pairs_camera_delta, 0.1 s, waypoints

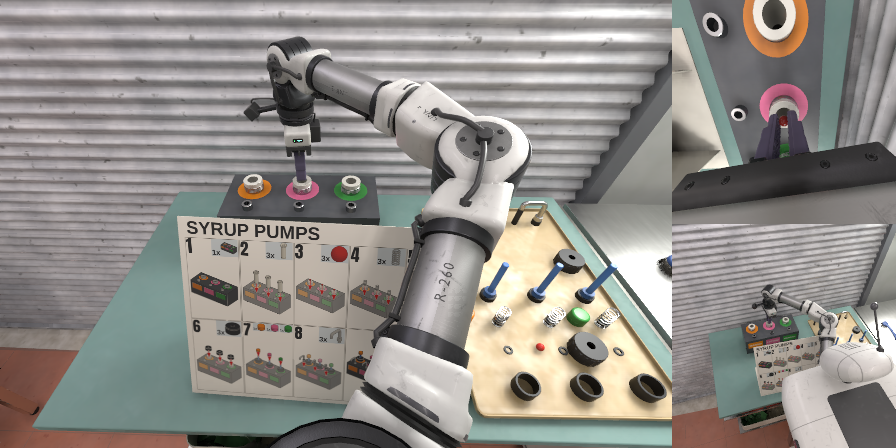R -76 -113 681, 0 72 69, -12 -69 71, 12. Base. Camera 567, 0 -72 -69

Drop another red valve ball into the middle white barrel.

position x=+0 y=+6 z=+6 rotation rx=+0.0 ry=+0.1 rz=-0.1 grip=+12 | base forward=+0 left=+0 turn_left=+0.0
